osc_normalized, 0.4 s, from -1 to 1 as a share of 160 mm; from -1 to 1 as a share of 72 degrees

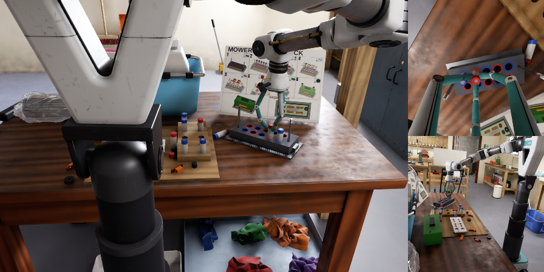R 576 -361 83, 3 0 -100, 96 27 3, 15, tips 0 -13 198, 12 7 199, -12 7 199. Base. Camera -447 -154 596, 88 2 -47, 3 -100 0

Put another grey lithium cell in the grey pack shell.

[0.003, -0.001, -0.035, 0.000, 0.000, 0.000, 1.00, 0.000, 0.000, 0.000, 0.000, 0.000, 0.000, 0.000, 0.000, 0.000, 0.000, 0.000, 0.000]
